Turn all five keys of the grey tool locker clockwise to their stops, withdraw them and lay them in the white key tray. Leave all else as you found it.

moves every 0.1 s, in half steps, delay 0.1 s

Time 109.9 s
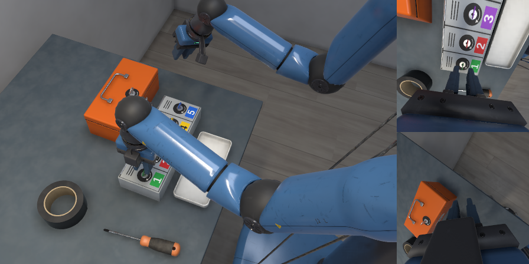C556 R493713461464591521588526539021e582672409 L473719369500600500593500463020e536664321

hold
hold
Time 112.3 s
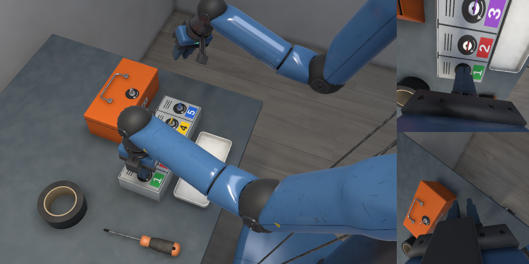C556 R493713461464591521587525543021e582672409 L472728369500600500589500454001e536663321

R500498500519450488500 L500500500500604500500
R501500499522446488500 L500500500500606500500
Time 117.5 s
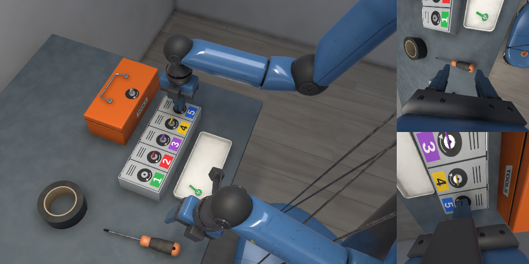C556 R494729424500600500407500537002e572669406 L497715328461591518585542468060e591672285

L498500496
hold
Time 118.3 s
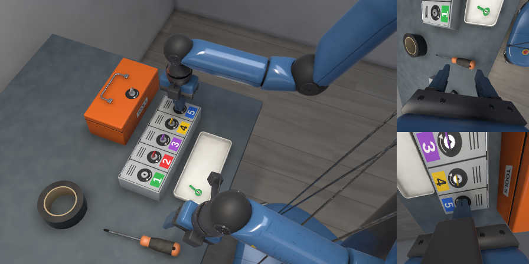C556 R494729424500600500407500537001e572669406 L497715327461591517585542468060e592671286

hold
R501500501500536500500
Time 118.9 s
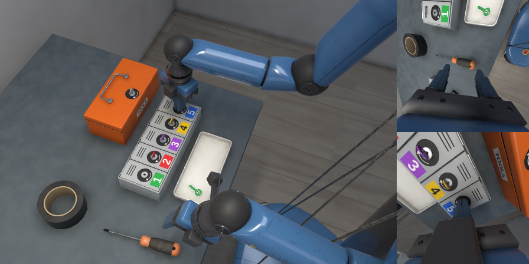C556 R494729424500600500433500575001e572670406 L496715327461591517585542468060e592672286

R500500500500608500500
R501500501500604500500
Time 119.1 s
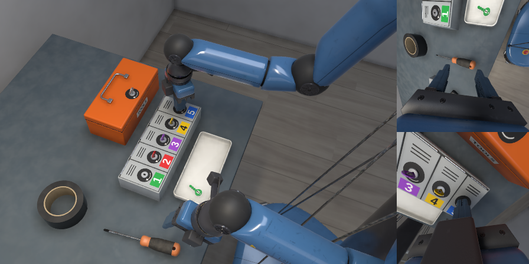C556 R494729424500600500468500595001e572670406 L496715327461591517585542468060e592672286

R501500501500594500500
R501500501500572500500
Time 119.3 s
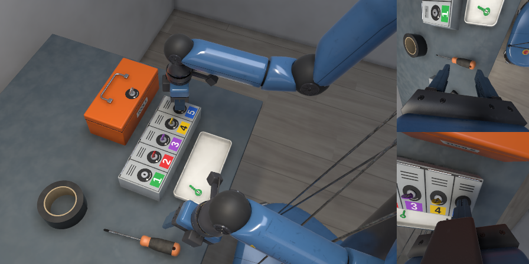C556 R494729424500600500507500600001e572670406 L496715327461591517585542468060e592672286

R501498501500546500500
R501490501500518500500
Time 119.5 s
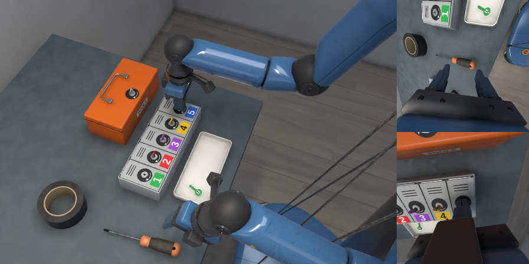C556 R494729424500600500535500594001e572670406 L496715327461591517585542468060e592672286

R501476501500498500500
R501454501500492500500
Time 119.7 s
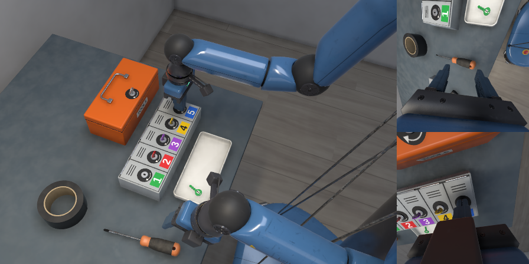C556 R494729424500600500543500590001e572670406 L496715327461591517585542468060e592672286

R501440501
R503462500
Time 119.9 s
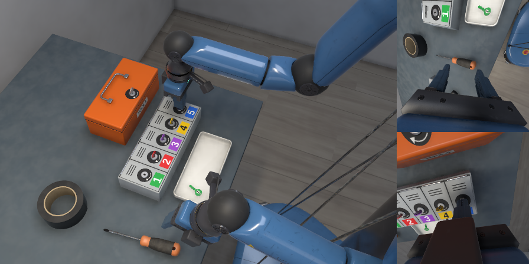C556 R494725424500600499540501592001e572670406 L496715327461591517585542468060e592672286

R501488499
hold
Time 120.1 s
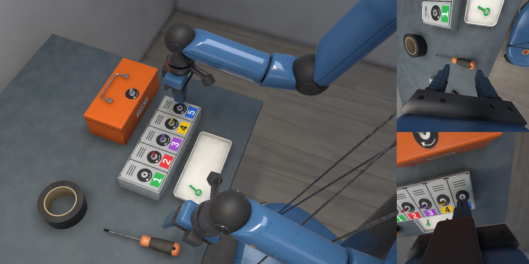C556 R495720424499600500540501592001e572670406 L496715327461590517585543468060e592671286

hold
hold
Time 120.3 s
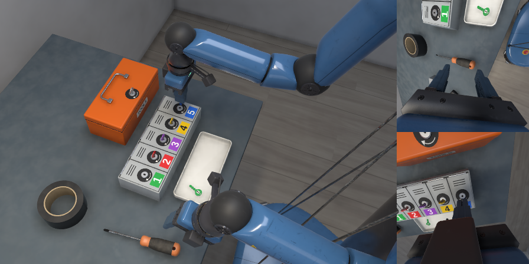C556 R495720424500600500540501592001e572670406 L497715327461590517585543468060e592672286

R500500500
R512498489503484503500
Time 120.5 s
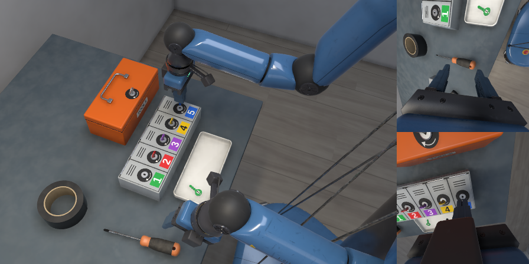C556 R494720424500600500540500592001e572670406 L496715327461591517585542468060e592672286

R534496471505456510500
R551498452508430515500
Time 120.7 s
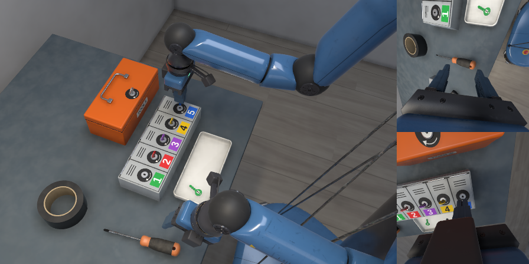C556 R495720423499600500535500594001e573670405 L496715327461591517585542468060e592672286

R561502439512410519500
R562512432517402520500
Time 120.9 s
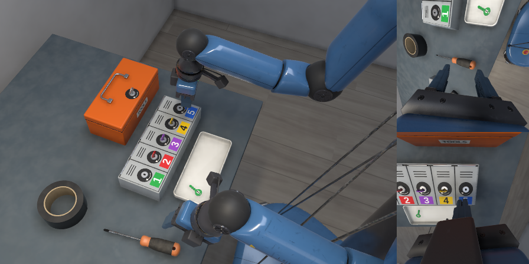C556 R500719418493600502510499599001e582673402 L496715327461591517585542468060e592672286

R556524429522402520500
R545540435526402518500
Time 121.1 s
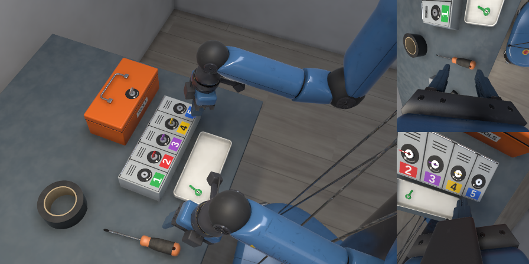C556 R507720411484599504474492596001e595674399 L496715327461591517585542468060e592672286

R534560447531402517500
R522566463530414514500
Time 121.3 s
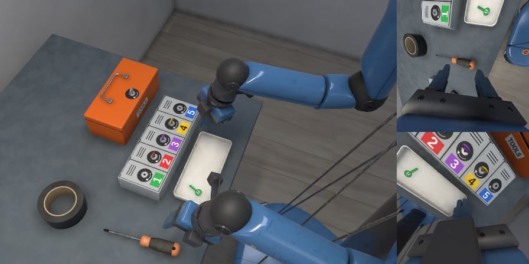C556 R513725404475597507442479579001e607674398 L496715327461590517585543468060e592672286

R513558482525434511500
R507544493516458506500
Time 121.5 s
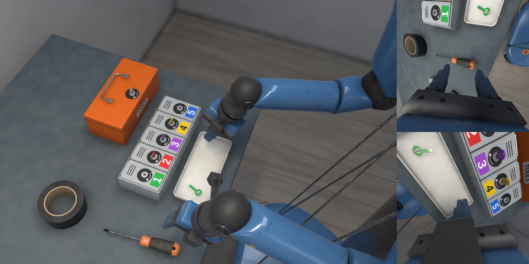C556 R515732399467594508421468552001e614673399 L496715327461591517585542468060e592672286

R501526499507482504500
R500512500
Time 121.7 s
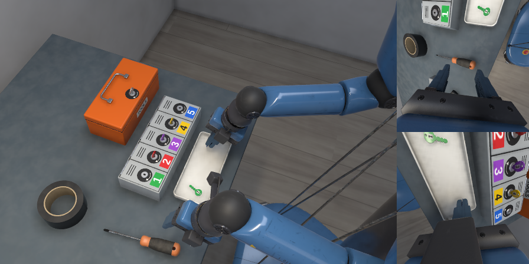C556 R516737398463593508414463535001e617673400 L496715327461591517585542468060e592672286

hold
hold
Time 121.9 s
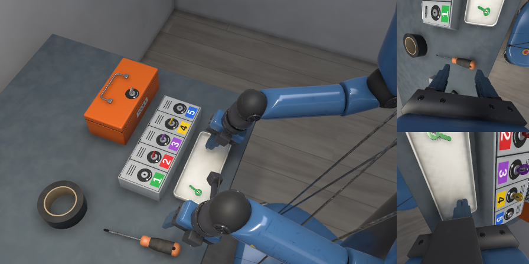C556 R516738398462592508414461533001e617673400 L496715327461591517585542468060e592672286

R500500500
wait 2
R499502501
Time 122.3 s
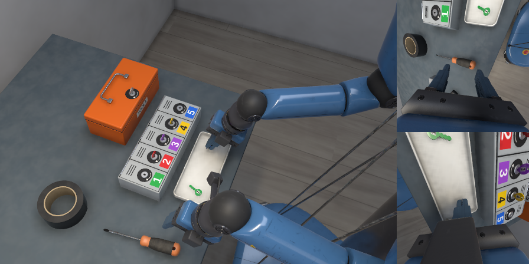C556 R516739398462592508414461533001e617673400 L496715327461591517585542468060e592672286

hold
hold
R500502500500500500519
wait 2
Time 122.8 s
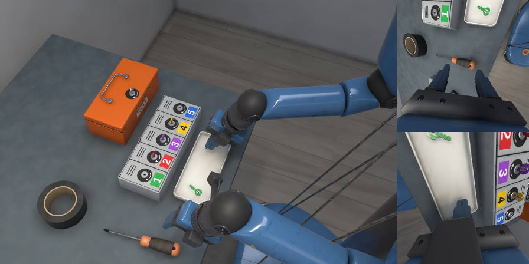C556 R516739399462592508414461533001e617673400 L496715327461591517585542468060e592672286

hold
hold
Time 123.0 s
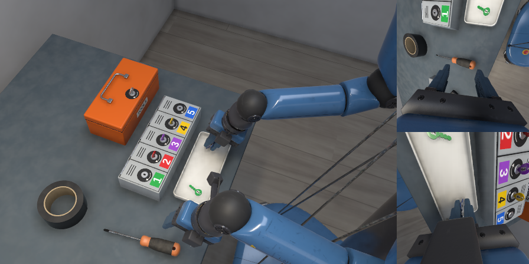C556 R516739399462592508414461533018e617673400 L496715327461591517585542468060e592672286

hold
R500494500500500497500
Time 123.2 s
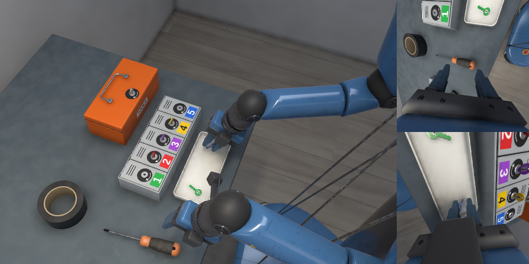C556 R516739399462592508414461533020e617673400 L496715327461591517585542468060e592672286

R499466501498500493500
R493436505496502486500
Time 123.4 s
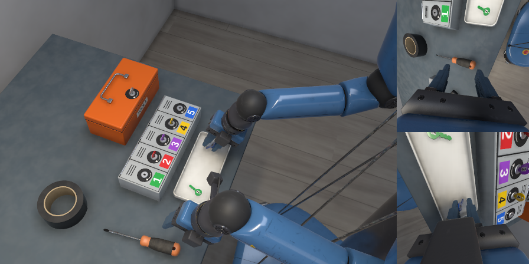C556 R516738399463592508414462533020e617673400 L496715327461591517585542468060e592672286

R468420514495502476500
R438418527493502469500
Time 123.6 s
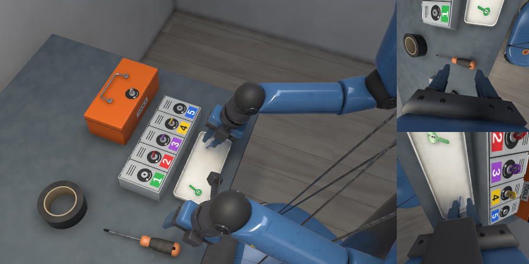C556 R515732399467594507412467534020e614673399 L496715327461590517585543468060e592672286

R411438538493500466500
R399468543493500466500 L497500500
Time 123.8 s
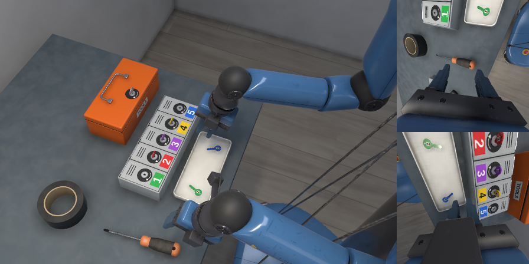C556 R509723402477597505409477536020e602675399 L497715327461590517585543468060e592672286

R407502540493502472500
R428528532495502479500
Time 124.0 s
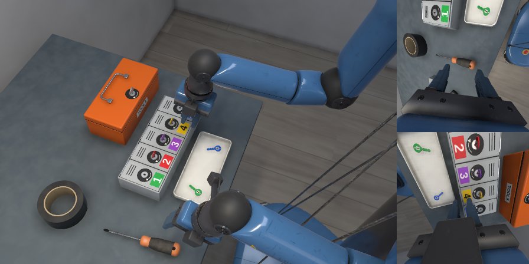C556 R498719406490599502407490536020e583673400 L496715327461591517585542468060e592672286

R463542517499500489500
R490544505500500497480
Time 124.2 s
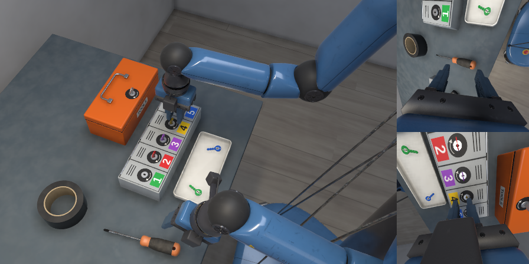C556 R490722410499600500407499537020e570669402 L496715327461591517585542468060e592672286

R503530500
R503512500
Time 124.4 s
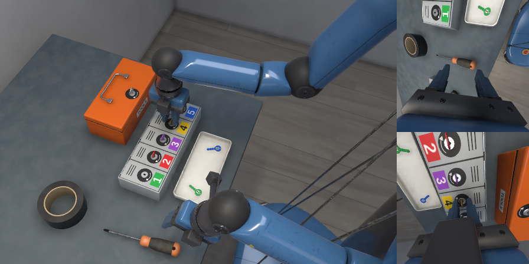C556 R488727411501600499407501537020e567668402 L496715327461591517585542468060e592672286

R501504499501500501500
hold
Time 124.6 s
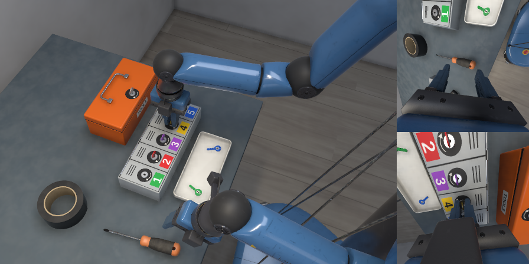C556 R489729411500600499407500537005e568668402 L496715327461590517585543468060e592672286

hold
hold
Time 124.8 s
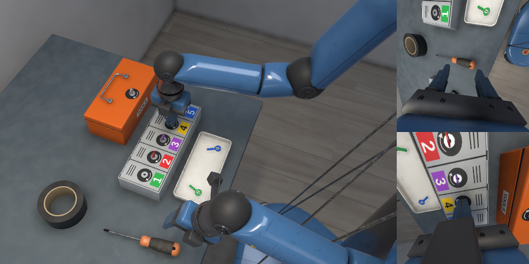C556 R489729411500600500407500537001e568668402 L496715327461591517585542468060e592672286

hold
hold
R499500499500536500500
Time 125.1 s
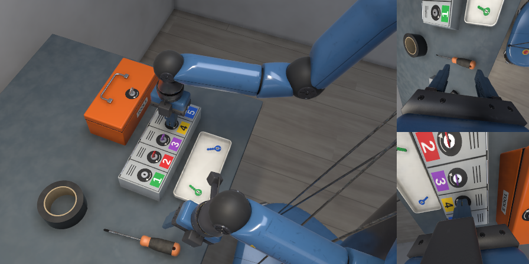C556 R489729411500600500407500537001e568668402 L496715327461591517585542468060e592672286

R499500499500576500500
R499500499500596500500
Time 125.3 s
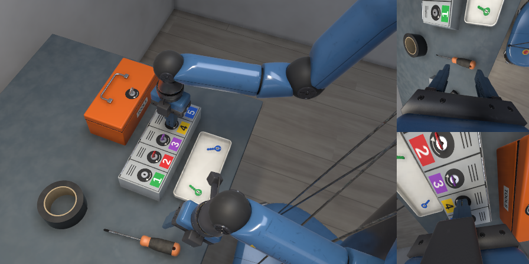C556 R489729411500600500416500554001e568668402 L496715327461591517585542468060e592672286

R497500500500604500500
R497500500500608500500
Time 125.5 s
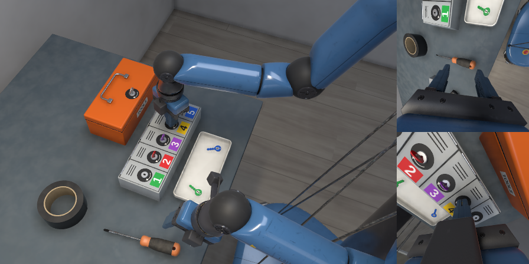C556 R489729411500600500441500581001e568668402 L496715327461590517585543468060e592672286

R497500500500608500500
R497500500499604501500
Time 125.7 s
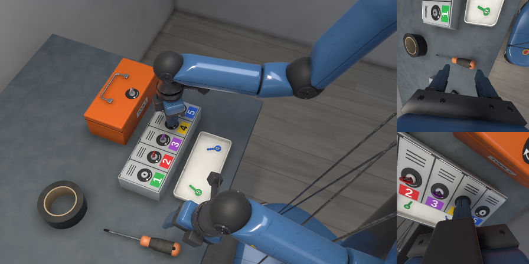C556 R489729411501600500478500597001e568668402 L496715327461590517585543468060e592672286

R497500500500596503500
R497500500501572501500
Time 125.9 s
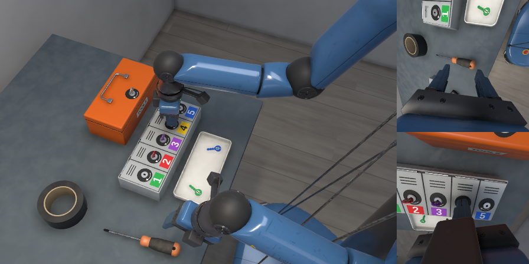C556 R489729410500600500516500599001e568668402 L496715327461590517585543468060e592672286

R499498501500546500500
R499488501500518500500
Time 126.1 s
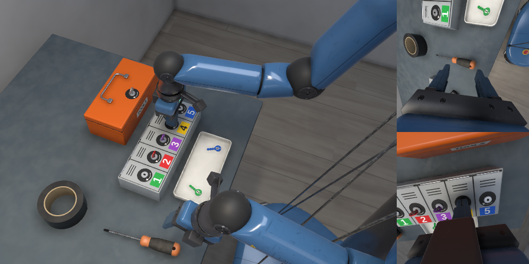C556 R489729410500600500539500592001e568668402 L496715327461590517585543468060e592672286

R499476501500498500500
R499454501
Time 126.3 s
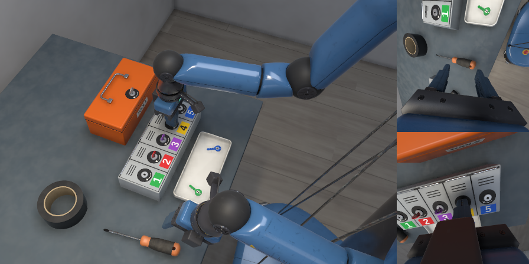C556 R489728410501600500542500591001e568669402 L496715327461591517585542468060e592672286

R499446501500496503500
R499464501
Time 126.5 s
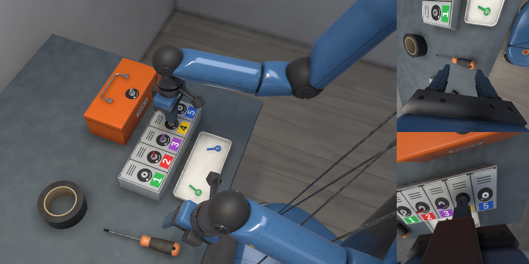C556 R488723411500600500541500591001e568668402 L496715327461591517585542468060e592672286

hold
hold
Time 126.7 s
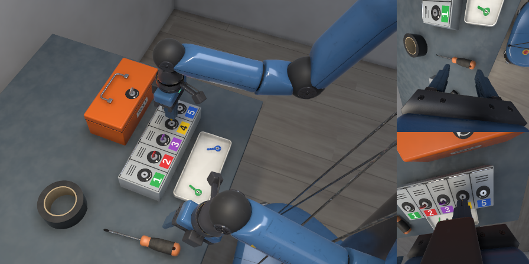C556 R489720411500600500540500592001e568668402 L496715327461590517585543468060e592672286

hold
R522498485503470506500
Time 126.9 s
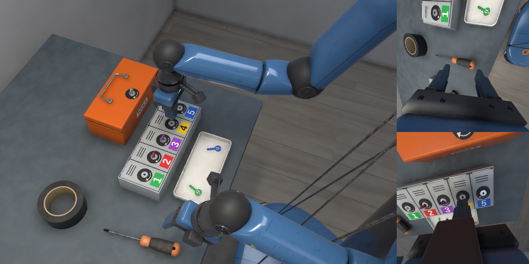C556 R488720411500600500540500592001e568668402 L496715327461591517585542468060e592672286

R548496468506438514500
R566500454511418518500
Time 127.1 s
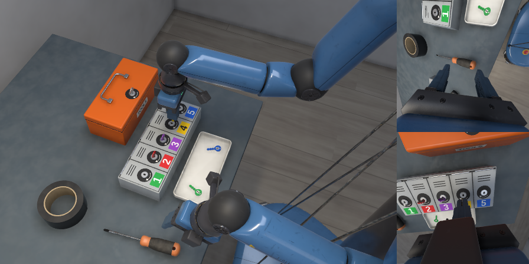C556 R491720409497600501525500597001e570669402 L496715327461591517585542468060e592672286

R572506447515406522500
R569518444519400520500
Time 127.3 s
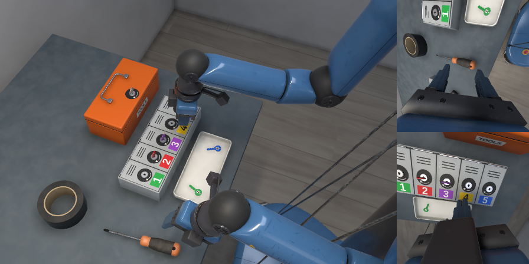C556 R499720403488599503492496600001e581672400 L496715327461591517585542468060e592672286

R562534446524400519500
R547554457529402518500
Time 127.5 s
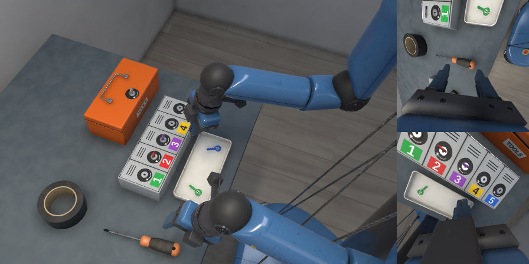C556 R506722397479598505456486589001e595674398 L497715327461590517585543468060e592672286

R532566467533406517500
R520562481529424513500
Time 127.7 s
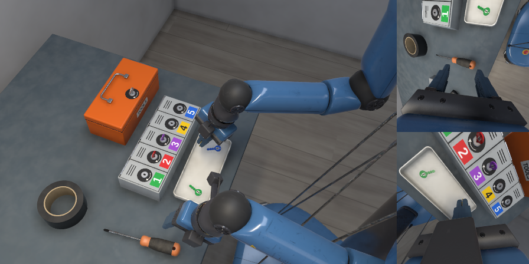C556 R511729393470595507429473565001e606674399 L496715327461591517585542468060e592672286

R510548492522446509500
R503532497512472505500
